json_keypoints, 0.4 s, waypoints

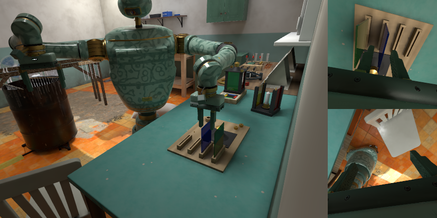R 403 -395 293, 0 0 -100, 0 -100 0, 110. L 588 188 132, 2 2 -100, -73 -69 -3, 34. Base. Camera 1161 -57 477, -90 14 -41, 17 98 -6
{"right": {"points": [403.7, -395.2, 413.0, 403.5, -330.1, 293.0, 403.5, -460.1, 292.9]}, "left": {"points": [585.6, 185.3, 252.2, 568.6, 169.1, 131.4, 608.2, 206.3, 133.1]}, "base": [0.0, 0.0, 0.000]}

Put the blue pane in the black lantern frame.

{"right": {"points": [403.5, -395.1, 413.1, 403.4, -330.0, 293.1, 403.4, -460.0, 293.1]}, "left": {"points": [586.5, 185.1, 244.0, 569.8, 168.7, 123.2, 609.3, 206.0, 124.9]}, "base": [0.1, -0.1, 0.000]}
